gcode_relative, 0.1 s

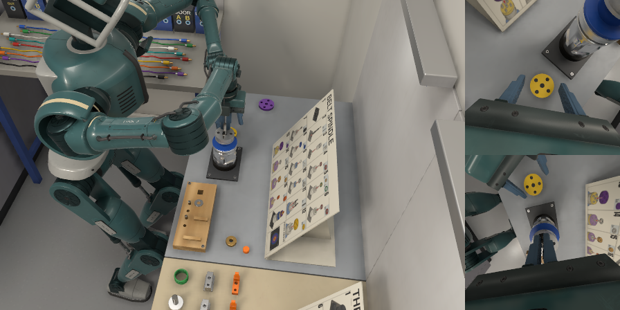R 387 16 156, 0 -1 -100, 100 1 0, 6. L 385 127 47, 25 -43 -87, -86 -50 0, 68. Base. Camera 517 -911 1103, -8 65 -76, 99 13 1

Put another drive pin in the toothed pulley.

T1 G91 G1 X0.0 Y0.0 Z0.0 A0.0 B0.0 C0.0 S21.4
